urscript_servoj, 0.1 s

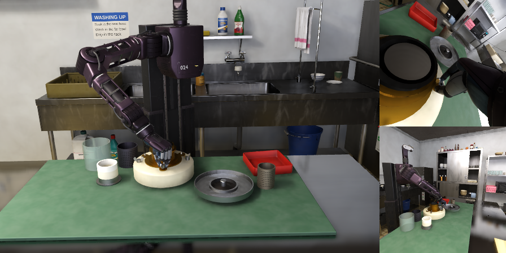R joints 81 73 -119 96 110 -19 -39, 443 -308 93, 0 0 -100, 74 67 0, 4, tips 13 27 104, 13 50 106, 6 37 56, -8 34 50, -18 34 45. Torso joints 750. Base. Camera 1441 -785 601, -82 48 -32, 51 86 -2
servoj([1.4202, 1.2716, -2.0785, 1.6835, 1.9186, -0.3394, -0.6758])
rq_move(243)
set_thumb([0.013, 0.027, 0.104])
set_index([0.013, 0.050, 0.106])
set_middle([0.006, 0.037, 0.056])
set_ring([-0.008, 0.034, 0.050])
set_little([-0.018, 0.034, 0.045])
set_torso([0.750])
set_base([0.000, 0.000, 0.0000])

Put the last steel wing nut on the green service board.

servoj([1.4460, 1.2904, -2.0756, 1.7008, 1.9001, -0.3665, -0.6550])
rq_move(255)
set_thumb([0.013, 0.034, 0.103])
set_index([0.014, 0.042, 0.104])
set_ring([-0.008, 0.034, 0.051])
set_base([0.000, 0.000, 0.0004])
